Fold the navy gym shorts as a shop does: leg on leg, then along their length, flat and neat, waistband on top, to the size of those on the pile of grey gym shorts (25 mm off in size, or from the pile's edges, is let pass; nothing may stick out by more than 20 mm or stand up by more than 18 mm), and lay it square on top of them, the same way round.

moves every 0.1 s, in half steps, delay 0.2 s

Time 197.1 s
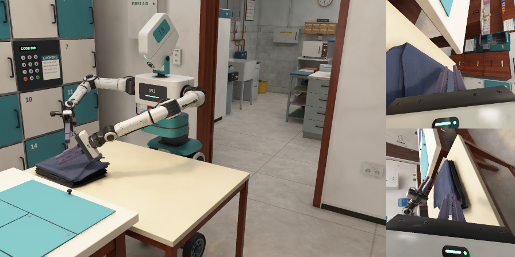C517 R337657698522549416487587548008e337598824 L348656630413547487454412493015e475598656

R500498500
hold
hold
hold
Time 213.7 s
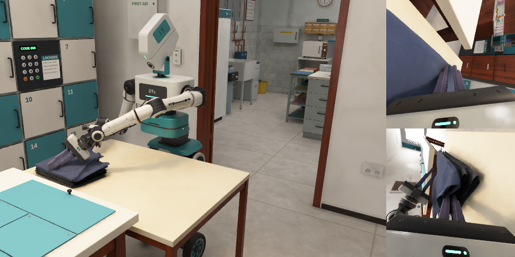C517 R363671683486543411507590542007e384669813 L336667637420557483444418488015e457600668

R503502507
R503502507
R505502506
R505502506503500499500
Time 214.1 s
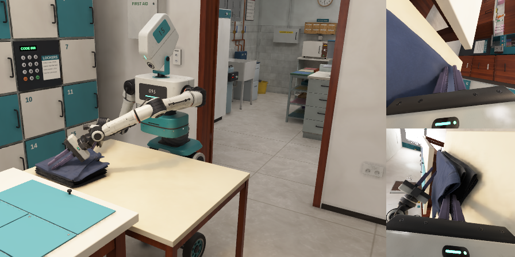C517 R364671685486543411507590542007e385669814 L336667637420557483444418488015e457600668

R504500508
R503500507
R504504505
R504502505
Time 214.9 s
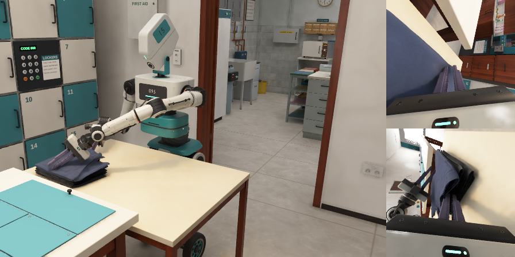C517 R366672687486544411507590543007e387669817 L336667637420557483444418488015e457600668

R501500503
R502500504
R504500505
R504502505
R503502507e497496508
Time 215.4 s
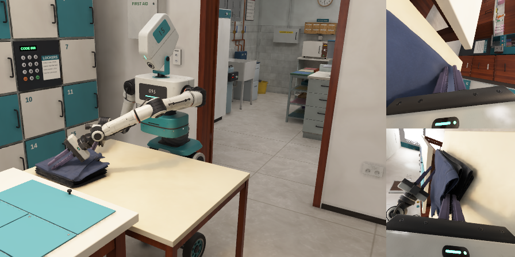C517 R366672688486544411507590543007e387669817 L336667637420557483444418488015e457600668

R504502508e496496509
R505502506
R504502505
R504500505
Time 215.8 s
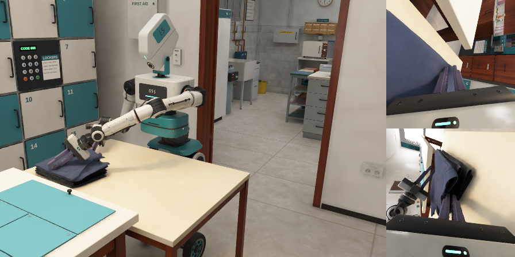C517 R367672689485543411507590543007e387668819 L336667637420557483444418488015e457600668

R503500507
hold
hold
hold
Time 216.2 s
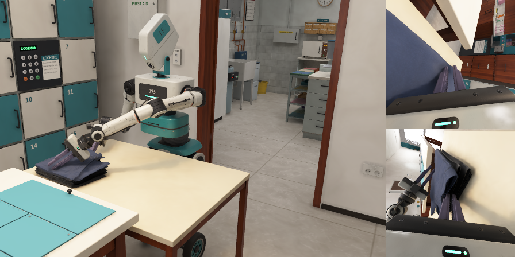C517 R367672690485543411507590543007e388668820 L336667637420557483444418488015e457600668

hold
R502502504
R504502505503500499500
R503502507
R504502505503500499500
R503504507
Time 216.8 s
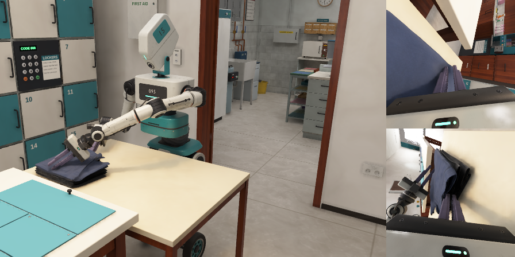C517 R368673690485544411507590543007e388668820 L336667637420557483444418488015e457600668

R503504507
R504502505
hold
hold
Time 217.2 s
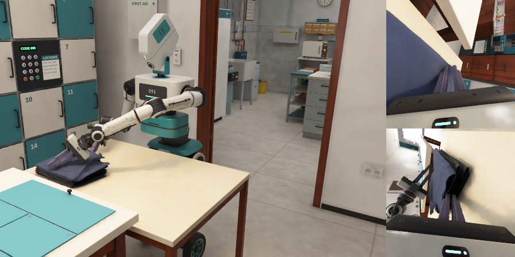C517 R368673691485545412507590544007e389668821 L336667637420557483444418488015e457600668

hold
R501502503503500499509
hold
hold
hold
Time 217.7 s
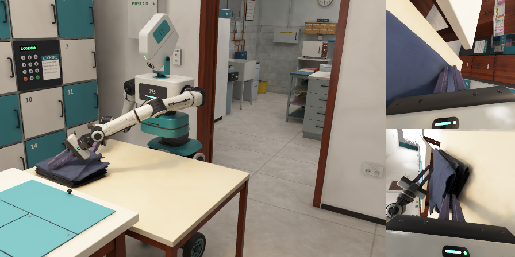C517 R368673692485545412507589545007e389668821 L336667637420557483444418488015e457600668

hold
hold
hold
R500500500
R501500503
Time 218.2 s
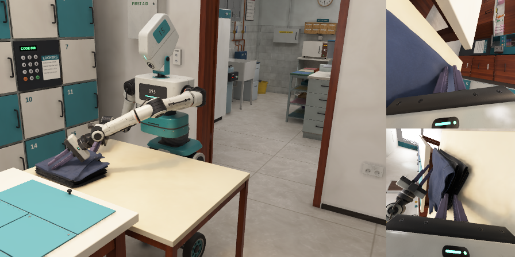C517 R369673692485546412507589545016e389668821 L336667637420557483444418488015e457600668

R502500504
R503500507500498500500
R503502509503498499500
R503502514503498499500
R503502514503498499500
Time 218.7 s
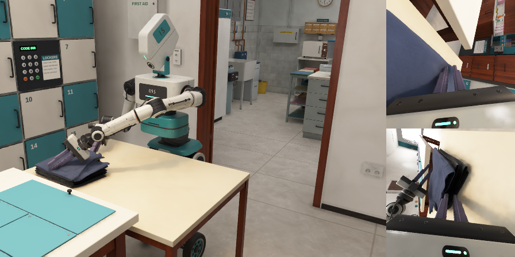C517 R369673693486546412507589545016e389668822 L336667637420557483444418488015e457600668

R503502517506496499500
R505502518506496499500
R504504515
R502502508503498499500
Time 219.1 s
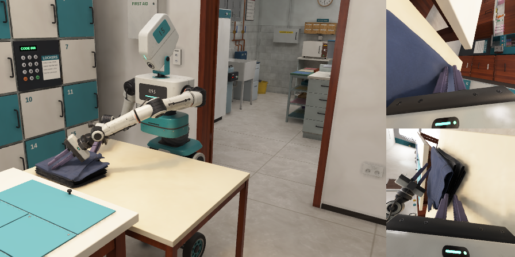C517 R370673696488548413507588548016e387666825 L336667637420557483444418488015e457600668

hold
R500500500500500500500
hold
hold
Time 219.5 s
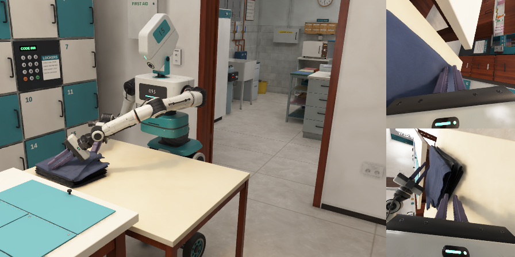C517 R370674698489550414506586550016e386665827 L336667637420557483444418488015e457600668

R499494502499498494500 L500484500497500498500
R498488506498498489500e476484510 L503466499495502497500
R499484509497498486500e474482513 L504456501493502495500
R502484508497496486500e478484514 L509458501492502494500
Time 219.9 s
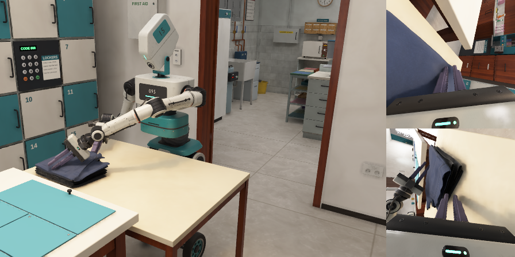C517 R370673698490550414507587549016e385664827 L336666637420557483444418489015e457599668

R502486508499496484500 L508460506492504494500
R500486510499498484506 L511464505490504493514
R500486510497498483500 L514470505487502494500
R502486508498496482511 L516472511486502493528e496442519
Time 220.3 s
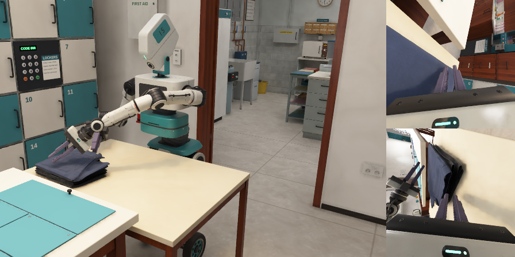C517 R370670700498549413516586548016e380661830 L337657637422559481441420495015e457588669

R499488509499496480500 L522474518482504490500e494434530
R499488509499498480507 L528476522481504489540e494428537
R500490510501498481500 L532480524482502487521e502438533
R502492508500498483500 L531482526484500489500e506450526
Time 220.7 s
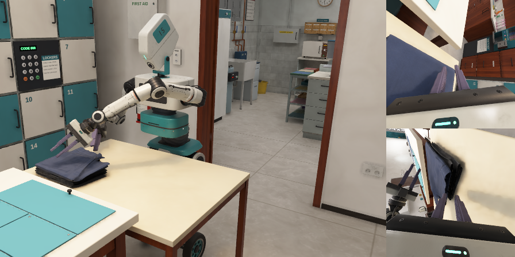C517 R370667702506548412527584548027e376657833 L341651640425561476436423505036e456574673

R500494507500498483505 L534484528482502487514e514460512
R502492508502498480500 L539482535479504485500e523464502
R502492508503498478506 L543482537477504484514e524468500
R500494510503498475500 L543484540476504481500e522474500
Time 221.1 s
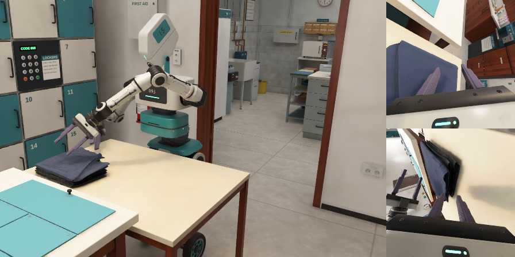C517 R370665704514546413537579548038e374655835 L348646645430564468429431517071e458563679

R500496510503498475505 L542486541476504481514e519478501
R500496510504498476500 L540488537478506482500e512480504
R500494510505498475506 L535490534481506482514e508484506
R500496510507498473500 L533492533483506483500e507488505
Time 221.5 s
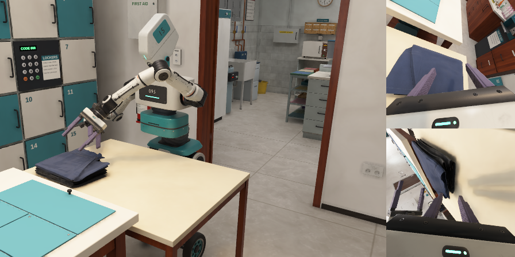C517 R371664707524545414551570550049e372653835 L358642654437566459422445531100e463556679

R500498510508498471505 L532494532485506483514e506486509
R500496510508498471500 L531492529485506483500e502480518
R500496510509500470500 L530492531485508483500
R500498510511500471500 L530494531485508483500
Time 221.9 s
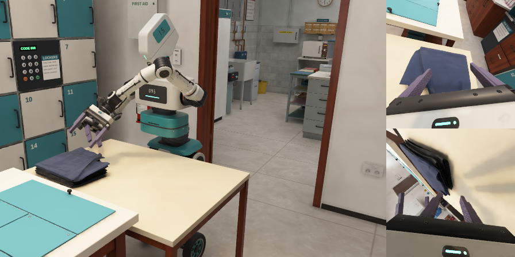C517 R371663709534543416563556554060e370652835 L365640661444567452418461541128e464553680

R502498511511498471500 L530496531485508483500
R500498510513498470500 L528494529485508483500e499490512
R500498510513498470500 L528494529487508484500e501496506
R502500508513498470500 L527498528487508484500e498492513
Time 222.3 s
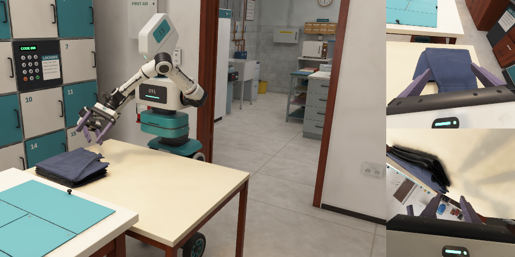C517 R371662711544540420573536558060e368651834 L372639668450569448417477550128e464548686

R500500510515500471500 L526498530487508484500
R500500510517498473500 L524498529490508483500
R502500508513498477500 L520498521492506487500
R501500503506500487500 L510500510
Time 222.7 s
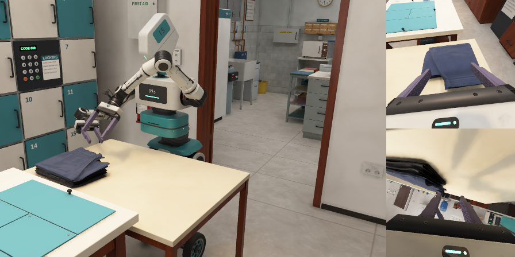C517 R371661713554537424578512562060e365650832 L378638674455569443418493557128e464546689

R502500501502500497500
R500500500
hold
L499506502503500502486
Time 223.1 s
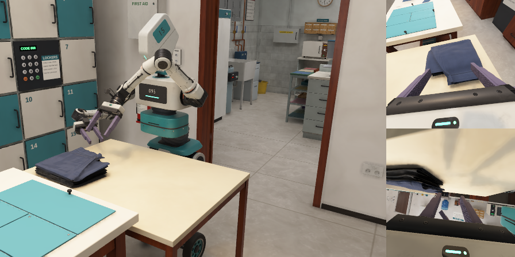C517 R371661714559536427578500563060e363649831 L381638677457569442419500559128e464545691

L497514501508500510500
L497518501512502518472
L496520502514502519500
L496520502515502517484
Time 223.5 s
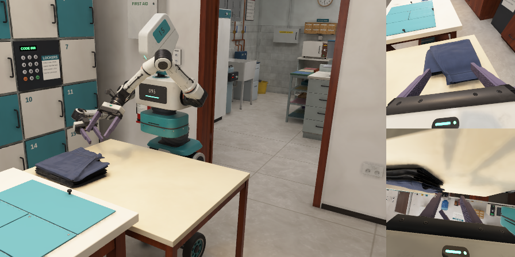C517 R371661714559536427578500563060e363649831 L380639677455569444419495559124e464545690

L496520502515502517500e513514470
L497520501516502519485e514516469
L496518502517502517500e519526455
L496518502519502515487e525544439
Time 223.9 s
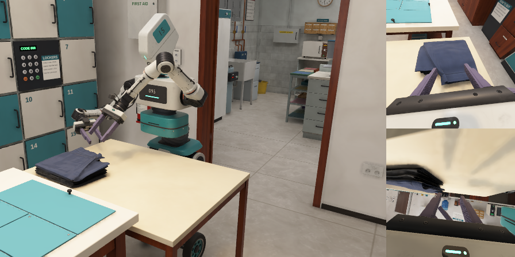C517 R371661714558536427578500563060e363649831 L380643678444568452422478559086e467548683

L496516502519502515500e530556433
L496514502519502515486e533562435
L496514499518502513500e535564439
L496514499520502514486e535562449
